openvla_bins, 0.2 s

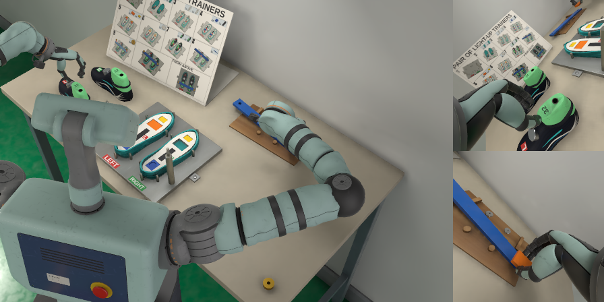R 184 -26 1494, 0 63 77, 71 -54 45, 21, tips 13 21 104, 17 55 105, 3 55 105. L -454 -222 1586, 6 71 70, -81 45 -38, 25, tips 13 -21 104, 18 -58 105, 3 -58 106. Base. Camera 1195, 1 -64 -77

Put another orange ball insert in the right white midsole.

86 124 125 128 128 128 20 128 128 128 128 128 128 128 128 128 128 128 128 128 128 128 77 128 128 128 128 128 128 128 128 128 128 128 128
